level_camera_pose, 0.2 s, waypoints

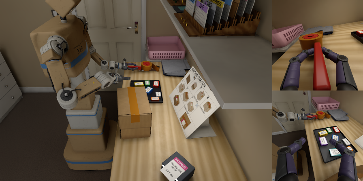R -108 653 1043, 28 47 84, 95 0 -32, 69, tips 0 -43 146, 0 43 147. L -12 815 1483, 98 17 14, 11 15 -98, 15, tips 0 17 146, 0 -14 145. Base. Camera 872, -1 60 80, 100 2 0
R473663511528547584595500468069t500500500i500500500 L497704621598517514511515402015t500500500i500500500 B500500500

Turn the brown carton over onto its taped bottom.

R473663511528547584595500469070 L496707621598513513512504401000t500475487i500536477
